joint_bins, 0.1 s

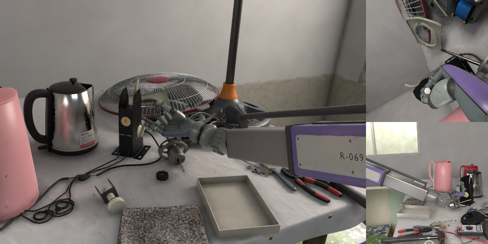R joints 7 66 254 120 -56 29, 885 52 171, 39 64 67, 75 20 -63, 0, tips 15 41 122, 22 48 119, 4 37 107, -13 112 117, -28 102 98. Torso joints 603. Camera -46 466 560, 81 -44 -40, -46 -89 5

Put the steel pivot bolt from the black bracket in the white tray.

128 128 128 128 128 128 0 128 128 128 129 135 132 128 128 128 128 128 128 128 128 128 128
